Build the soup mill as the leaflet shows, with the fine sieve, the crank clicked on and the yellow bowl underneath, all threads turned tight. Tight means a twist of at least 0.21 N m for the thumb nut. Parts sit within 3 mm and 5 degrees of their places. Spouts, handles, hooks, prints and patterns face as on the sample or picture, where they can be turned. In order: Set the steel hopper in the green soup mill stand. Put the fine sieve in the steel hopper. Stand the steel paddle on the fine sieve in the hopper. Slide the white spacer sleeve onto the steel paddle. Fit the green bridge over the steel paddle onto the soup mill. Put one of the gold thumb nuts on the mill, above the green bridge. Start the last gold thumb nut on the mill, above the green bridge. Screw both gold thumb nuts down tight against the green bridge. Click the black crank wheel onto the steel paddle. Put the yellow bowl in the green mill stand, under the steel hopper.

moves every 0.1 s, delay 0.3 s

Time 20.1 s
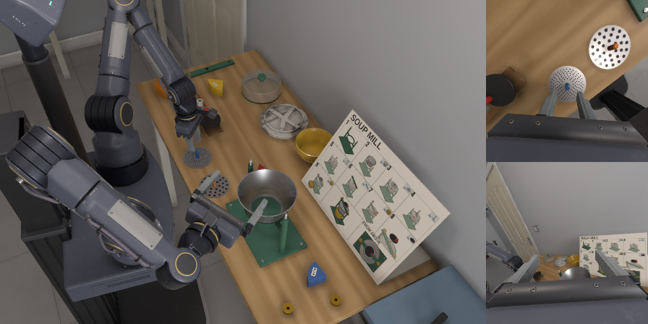C550 R501702402550507586584520450110e414656382 L462793517510599496466500406038e414688564

hold
L499501500
L499502500
L500507499
L501512499
L501518499
L501520498
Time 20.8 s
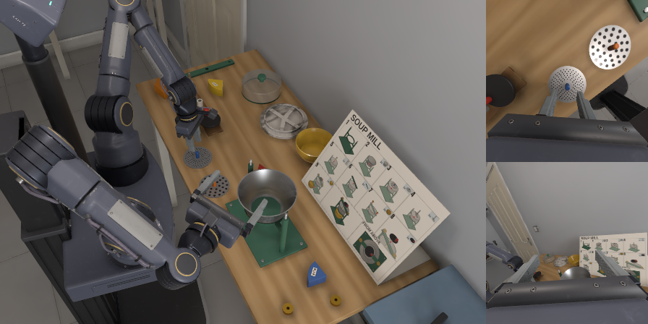C550 R501702402550507586584520450110e414656382 L462794517510599496466500406038e415689565

L501520498
L501518499e511522509
L500513500
L500508500
L500504499
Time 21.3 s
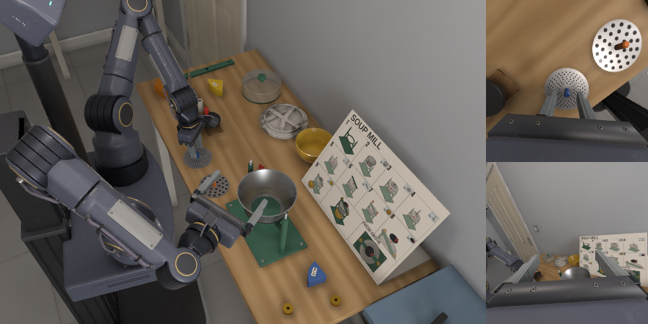C550 R501702402550507586584520450110e414656382 L463802516510599496466500406038e421696568

hold
hold
hold
hold
L500500500500500500462
